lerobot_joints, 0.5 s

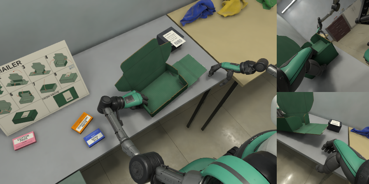R joints -5 53 -1 110 74 -45 5, 460 -259 841, 2 46 -89, 98 17 11, 60, tips 15 9 124, 21 84 125, 4 84 126, -12 85 122, -28 87 109. L joints 49 24 -28 47 99 -91 -100, 532 154 819, -4 -45 -89, 13 88 -45, 2, tips 17 -42 122, 19 -61 126, 4 -58 125, -12 -55 121, -27 -55 109. Torso joints 269. Base. Camera 124 456 1777, 44 -29 -85, -52 -85 2
{"right_j1.pos": -4.8, "right_j2.pos": 52.8, "right_j3.pos": -1.5, "right_j4.pos": 110.2, "right_j5.pos": 73.9, "right_j6.pos": -45.2, "right_j7.pos": 5.4, "right_grip.pos": 63, "right_thumb_x.pos": 15.0, "right_thumb_y.pos": 9.0, "right_thumb_z.pos": 124.4, "right_index_x.pos": 21.1, "right_index_y.pos": 84.3, "right_index_z.pos": 125.4, "right_middle_x.pos": 3.7, "right_middle_y.pos": 84.3, "right_middle_z.pos": 125.7, "right_ring_x.pos": -12.3, "right_ring_y.pos": 84.7, "right_ring_z.pos": 121.8, "right_little_x.pos": -27.8, "right_little_y.pos": 86.9, "right_little_z.pos": 108.8, "left_j1.pos": 48.9, "left_j2.pos": 24.0, "left_j3.pos": -28.2, "left_j4.pos": 47.0, "left_j5.pos": 99.4, "left_j6.pos": -91.3, "left_j7.pos": -99.7, "left_grip.pos": 3, "left_thumb_x.pos": 16.6, "left_thumb_y.pos": -41.7, "left_thumb_z.pos": 121.7, "left_index_x.pos": 19.2, "left_index_y.pos": -60.6, "left_index_z.pos": 125.5, "left_middle_x.pos": 3.7, "left_middle_y.pos": -57.8, "left_middle_z.pos": 124.6, "left_ring_x.pos": -11.9, "left_ring_y.pos": -54.9, "left_ring_z.pos": 121.4, "left_little_x.pos": -27.0, "left_little_y.pos": -55.5, "left_little_z.pos": 108.7, "t1.pos": 268.7, "forward.pos": 0.0, "left.pos": 0.0, "turn_left.pos": 0.0}

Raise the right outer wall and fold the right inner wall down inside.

{"right_j1.pos": -5.6, "right_j2.pos": 53.0, "right_j3.pos": -0.9, "right_j4.pos": 110.8, "right_j5.pos": 74.0, "right_j6.pos": -45.1, "right_j7.pos": 5.6, "right_grip.pos": 63, "right_thumb_x.pos": 15.0, "right_thumb_y.pos": 9.1, "right_thumb_z.pos": 124.4, "right_index_x.pos": 21.1, "right_index_y.pos": 84.5, "right_index_z.pos": 125.4, "right_middle_x.pos": 3.5, "right_middle_y.pos": 83.9, "right_middle_z.pos": 125.8, "right_ring_x.pos": -12.3, "right_ring_y.pos": 84.8, "right_ring_z.pos": 121.8, "right_little_x.pos": -27.9, "right_little_y.pos": 86.9, "right_little_z.pos": 108.7, "left_j1.pos": 47.9, "left_j2.pos": 24.5, "left_j3.pos": -27.9, "left_j4.pos": 48.8, "left_j5.pos": 99.7, "left_j6.pos": -91.2, "left_j7.pos": -98.9, "left_grip.pos": 0, "left_thumb_x.pos": 17.6, "left_thumb_y.pos": -65.8, "left_thumb_z.pos": 109.7, "left_index_x.pos": 20.2, "left_index_y.pos": -41.1, "left_index_z.pos": 117.6, "left_middle_x.pos": 4.7, "left_middle_y.pos": -49.8, "left_middle_z.pos": 120.6, "left_ring_x.pos": -11.4, "left_ring_y.pos": -51.5, "left_ring_z.pos": 119.9, "left_little_x.pos": -27.0, "left_little_y.pos": -56.2, "left_little_z.pos": 109.1, "t1.pos": 268.6, "forward.pos": 0.0, "left.pos": 0.1, "turn_left.pos": 0.0}
